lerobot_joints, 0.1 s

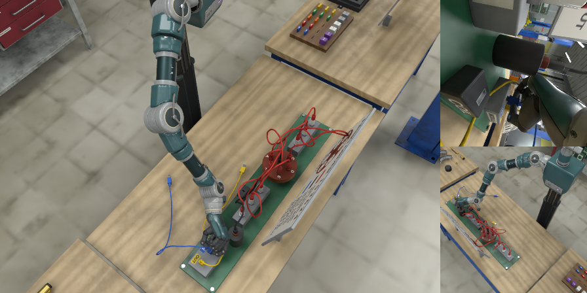R joints 37 57 -94 53 -15 -52 76, 441 -661 861, -11 -88 -47, 99 -15 5, 6, tips 15 32 106, 18 61 108, 6 46 62, -10 43 56, -22 41 51. Torso joints 887. Base. Camera 721 -949 2181, -29 44 -85, 87 49 -5
{"j1.pos": 36.9, "j2.pos": 56.8, "j3.pos": -93.6, "j4.pos": 53.0, "j5.pos": -14.8, "j6.pos": -51.8, "j7.pos": 76.1, "grip.pos": 6, "thumb_x.pos": 15.1, "thumb_y.pos": 32.2, "thumb_z.pos": 106.4, "index_x.pos": 18.3, "index_y.pos": 60.8, "index_z.pos": 108.2, "middle_x.pos": 6.2, "middle_y.pos": 45.7, "middle_z.pos": 62.2, "ring_x.pos": -10.0, "ring_y.pos": 43.0, "ring_z.pos": 56.1, "little_x.pos": -21.7, "little_y.pos": 41.5, "little_z.pos": 50.8, "t1.pos": 887.1, "forward.pos": 0.0, "left.pos": 0.0, "turn_left.pos": 0.0}

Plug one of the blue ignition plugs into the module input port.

{"j1.pos": 37.1, "j2.pos": 54.9, "j3.pos": -94.1, "j4.pos": 50.8, "j5.pos": -13.2, "j6.pos": -51.8, "j7.pos": 72.7, "grip.pos": 0, "thumb_x.pos": 19.4, "thumb_y.pos": 49.3, "thumb_z.pos": 96.4, "index_x.pos": 21.9, "index_y.pos": 41.8, "index_z.pos": 96.3, "middle_x.pos": 6.3, "middle_y.pos": 45.2, "middle_z.pos": 62.2, "ring_x.pos": -10.7, "ring_y.pos": 42.7, "ring_z.pos": 55.3, "little_x.pos": -21.7, "little_y.pos": 42.0, "little_z.pos": 50.8, "t1.pos": 886.4, "forward.pos": 0.0, "left.pos": 0.0, "turn_left.pos": 0.0}
